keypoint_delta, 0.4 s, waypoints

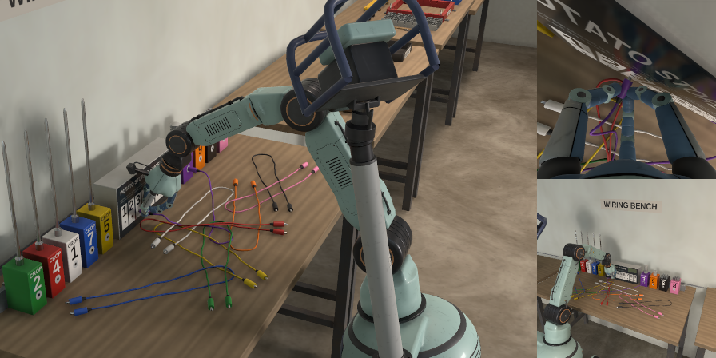R -289 959 1725, -41 90 17, 37 0 93, 5, tips 0 -17 146, 5 5 145, -5 6 142. Base. Camera 1005, 1 45 90, 100 -3 0

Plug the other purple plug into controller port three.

R488501506489499478508499523t500531479i467479465m527482474 B500500500
